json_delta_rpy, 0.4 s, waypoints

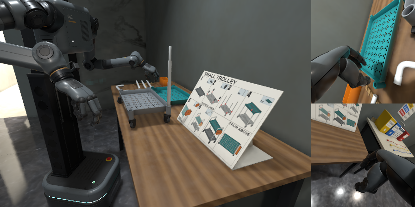R 396 -450 174, -1 0 -100, 97 -26 -1, 50, tips 17 13 123, 27 80 125, 6 80 125, -13 40 66. L 444 419 122, 11 40 -91, -99 11 -7, 36, tips 17 -21 124, 26 -73 125, 6 -73 125, -13 -40 66. Base. Camera 707 -908 413, -17 92 -35, 98 18 0

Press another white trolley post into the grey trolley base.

{"right": {"position": {"x": 0.1, "y": -0.1, "z": -0.1}, "thumb": {"thumb_x": 0.0, "thumb_y": -0.4, "thumb_z": 0.0}, "index": {"index_x": -0.1, "index_y": 0.1, "index_z": 0.0}, "middle": {"middle_x": 0.0, "middle_y": -0.1, "middle_z": 0.4}, "ring": {"ring_x": -0.3, "ring_y": 0.6, "ring_z": -0.7}}, "left": {"position": {"x": -31.3, "y": 125.8, "z": -13.8}, "rotation": {"roll": -7.9, "pitch": 13.0, "yaw": 19.6}, "thumb": {"thumb_x": 0.7, "thumb_y": 0.1, "thumb_z": 0.0}, "index": {"index_x": -0.2, "index_y": -0.1, "index_z": 0.0}, "middle": {"middle_x": 0.0, "middle_y": 0.4, "middle_z": 0.0}, "ring": {"ring_x": -0.3, "ring_y": -0.6, "ring_z": -0.7}}}
